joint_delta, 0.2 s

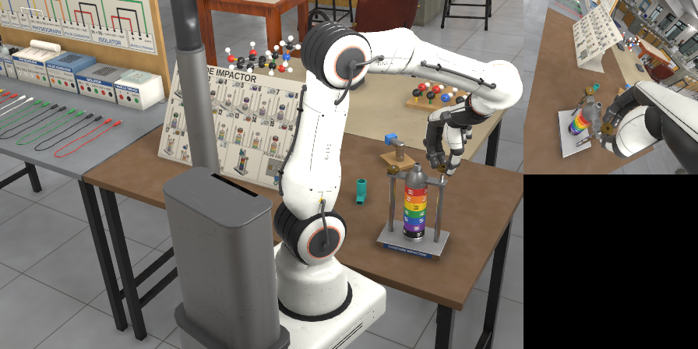R joints 21 4 113 19 78 -125, 520 -28 261, 0 0 -100, 43 90 0, 22, tips 22 45 176, 34 88 178, 9 89 178, -14 60 83, -31 58 75. Torso joints 513. Base. Camera -704 -715 1083, 57 63 -52, 71 -70 -7

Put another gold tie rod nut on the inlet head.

R499508503506494498485t500504499i500498499m500498499r500500501l501499501 B500500500
